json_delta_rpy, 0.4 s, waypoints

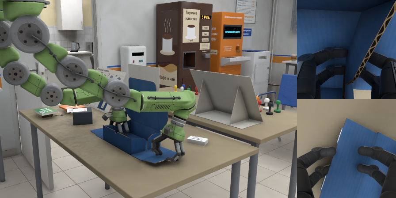R 531 -325 14, -38 10 -92, -33 91 24, 36, tips 18 -25 130, 18 27 130, -18 27 130, -18 -28 131. L 546 33 -3, 1 -1 -100, 0 100 -1, 0, tips 19 10 127, 18 -5 127, -18 -6 128, -18 6 127. Base. Camera -209 -1155 510, 61 76 -22, 78 -62 0

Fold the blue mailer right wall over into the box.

{"right": {"position": {"x": -25.9, "y": 22.4, "z": 51.5}, "rotation": {"roll": 2.8, "pitch": -10.0, "yaw": 14.6}, "thumb": {"thumb_x": 0.0, "thumb_y": -0.2, "thumb_z": -0.8}, "index": {"index_x": 0.0, "index_y": 0.3, "index_z": 0.1}, "middle": {"middle_x": 0.0, "middle_y": 0.3, "middle_z": 0.1}, "ring": {"ring_x": 0.0, "ring_y": 0.5, "ring_z": -1.0}}, "left": {"position": {"x": -2.3, "y": 0.4, "z": -13.6}, "rotation": {"roll": 0.5, "pitch": 0.4, "yaw": 0.3}, "thumb": {"thumb_x": 0.0, "thumb_y": -19.5, "thumb_z": -11.6}, "index": {"index_x": 0.0, "index_y": 25.7, "index_z": -19.7}, "middle": {"middle_x": 0.0, "middle_y": 27.3, "middle_z": -20.5}, "ring": {"ring_x": 0.0, "ring_y": -26.1, "ring_z": -20.3}}}
